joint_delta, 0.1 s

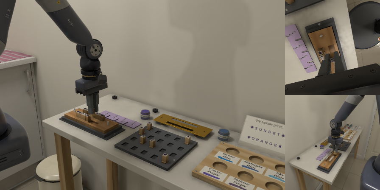R joints 3 36 107 -1 37 80, 427 -21 83, 0 -1 -100, -99 -13 0, 13. Torso joints 547. Camera -95 -801 493, 66 66 -36, 71 -70 1

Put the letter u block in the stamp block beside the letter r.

R487523502504474509494
